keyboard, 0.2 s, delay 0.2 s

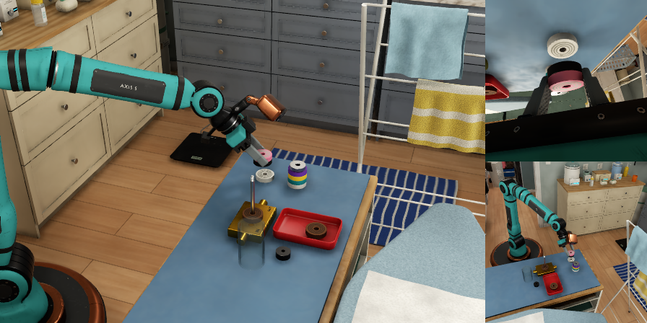R 40 853 1391, 64 77 2, -3 0 100, 45. Camera 937, -1 53 85, 100 1 0

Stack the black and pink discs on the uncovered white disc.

> f10 x10
